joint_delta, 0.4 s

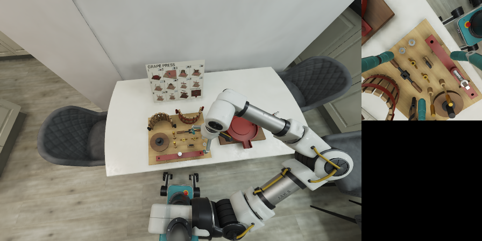R joints 148 45 -103 112 -56 97 125, 436 -122 1003, 0 0 -100, -50 87 0, 111, tips 0 -61 200, 53 31 200, -54 31 200. Torso joints 161. Base. Camera 269 -4 1648, 39 2 -92, 4 -100 0

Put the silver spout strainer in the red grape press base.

R447474518525469461337465t500519500i484490500m516490500 B500500500
